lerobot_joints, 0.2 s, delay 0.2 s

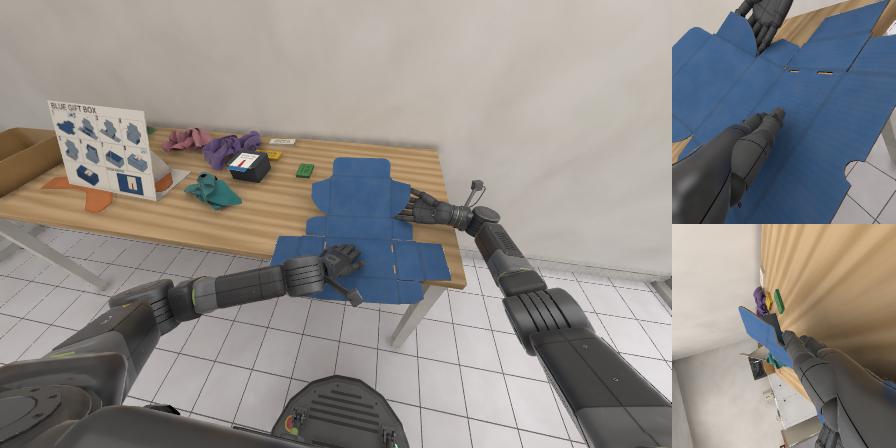R joints 55 16 -31 33 129 -81 42, 603 -94 941, -25 81 53, 56 57 -60, 30, tips 57 103 74, 27 144 97, 4 153 102, -18 147 94, -37 126 81. L joints 41 35 -67 122 17 -76 54, 401 60 784, 4 -1 -100, -93 35 -4, 30, tips 56 -104 74, 26 -142 98, 1 -155 100, -18 -144 98, -39 -120 88. Torso joints 270. Base. Head 10 45. Camera 101 13 1359, 66 12 -74, 17 -99 -1
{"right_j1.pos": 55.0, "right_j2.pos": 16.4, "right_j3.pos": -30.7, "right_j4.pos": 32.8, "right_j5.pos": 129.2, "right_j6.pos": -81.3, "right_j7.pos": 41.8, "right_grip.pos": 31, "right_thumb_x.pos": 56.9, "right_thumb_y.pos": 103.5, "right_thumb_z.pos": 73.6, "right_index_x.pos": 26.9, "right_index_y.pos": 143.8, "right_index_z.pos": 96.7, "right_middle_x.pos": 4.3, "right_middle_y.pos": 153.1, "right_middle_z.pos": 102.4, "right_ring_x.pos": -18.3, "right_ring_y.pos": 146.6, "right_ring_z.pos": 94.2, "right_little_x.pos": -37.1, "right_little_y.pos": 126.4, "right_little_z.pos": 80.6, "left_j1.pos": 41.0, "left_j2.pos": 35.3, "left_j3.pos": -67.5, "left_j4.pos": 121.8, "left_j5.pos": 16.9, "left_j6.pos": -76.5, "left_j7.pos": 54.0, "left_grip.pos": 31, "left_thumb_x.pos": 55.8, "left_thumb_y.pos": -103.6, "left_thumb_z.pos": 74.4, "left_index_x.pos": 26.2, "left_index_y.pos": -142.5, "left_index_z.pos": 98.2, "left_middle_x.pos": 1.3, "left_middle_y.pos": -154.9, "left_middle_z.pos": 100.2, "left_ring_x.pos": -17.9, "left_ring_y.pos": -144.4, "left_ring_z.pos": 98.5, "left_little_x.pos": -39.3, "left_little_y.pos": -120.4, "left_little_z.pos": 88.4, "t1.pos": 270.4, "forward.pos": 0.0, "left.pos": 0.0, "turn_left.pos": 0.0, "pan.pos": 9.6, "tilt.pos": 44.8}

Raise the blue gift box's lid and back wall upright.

{"right_j1.pos": 56.6, "right_j2.pos": 18.8, "right_j3.pos": -35.4, "right_j4.pos": 37.1, "right_j5.pos": 128.1, "right_j6.pos": -90.8, "right_j7.pos": 25.0, "right_grip.pos": 31, "right_thumb_x.pos": 55.7, "right_thumb_y.pos": 103.2, "right_thumb_z.pos": 74.9, "right_index_x.pos": 26.9, "right_index_y.pos": 143.7, "right_index_z.pos": 96.8, "right_middle_x.pos": 4.3, "right_middle_y.pos": 152.9, "right_middle_z.pos": 102.5, "right_ring_x.pos": -17.3, "right_ring_y.pos": 144.6, "right_ring_z.pos": 97.2, "right_little_x.pos": -44.6, "right_little_y.pos": 118.7, "right_little_z.pos": 88.9, "left_j1.pos": 42.1, "left_j2.pos": 34.6, "left_j3.pos": -67.6, "left_j4.pos": 120.1, "left_j5.pos": 20.8, "left_j6.pos": -77.3, "left_j7.pos": 52.2, "left_grip.pos": 15, "left_thumb_x.pos": 55.7, "left_thumb_y.pos": -103.3, "left_thumb_z.pos": 74.9, "left_index_x.pos": 27.9, "left_index_y.pos": -142.6, "left_index_z.pos": 96.9, "left_middle_x.pos": 10.3, "left_middle_y.pos": -144.7, "left_middle_z.pos": 110.3, "left_ring_x.pos": -17.2, "left_ring_y.pos": -143.9, "left_ring_z.pos": 97.9, "left_little_x.pos": -40.0, "left_little_y.pos": -122.8, "left_little_z.pos": 85.2, "t1.pos": 269.2, "forward.pos": -0.1, "left.pos": 0.0, "turn_left.pos": 0.0, "pan.pos": 9.5, "tilt.pos": 44.7}
